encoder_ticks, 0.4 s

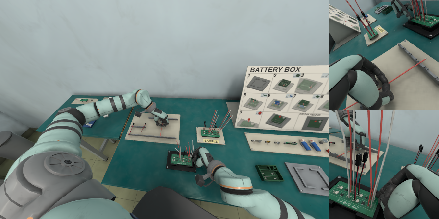R joints 42 34 -66 131 31 -77 109, 342 53 25, -9 54 -83, 96 28 8, 0, tips 18 37 68, 14 42 105, 5 37 63. L joints 37 69 -38 100 -94 72 120, 434 255 10, -25 -11 -96, -39 92 0, 0, tips 15 -33 91, 16 -45 92, 5 -37 62. Torso joints 194. Base. Head 29 39. Camera 163 42 532, 55 37 -75, 47 -88 -9
2523,2437,1303,3536,2396,1175,3289,0,18,37,68,14,42,105,5,37,63,2463,2832,1620,3189,982,2864,3410,0,15,-33,91,16,-45,92,5,-37,62,194,0,0,2048,2372,2492

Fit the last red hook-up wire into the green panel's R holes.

2523,2436,1302,3532,2395,1178,3288,0,18,38,68,12,53,106,5,37,63,2470,2847,1629,3204,989,2874,3421,0,15,-36,89,16,-40,90,5,-37,60,194,0,0,2048,2372,2492
